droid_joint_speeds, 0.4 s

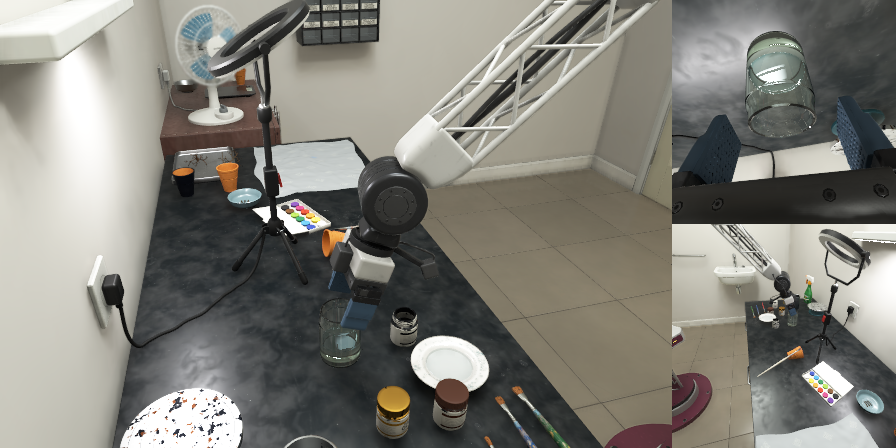R joints -28 28 12 94 8 26 -11, 860 464 111, 27 22 -94, -54 84 4, 86. Camera 659 1019 587, 32 -81 -49, -93 -36 -2

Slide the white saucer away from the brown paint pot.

[0.05, -0.21, 0.10, 0.18, 0.84, -0.08, -0.28, 0.48]
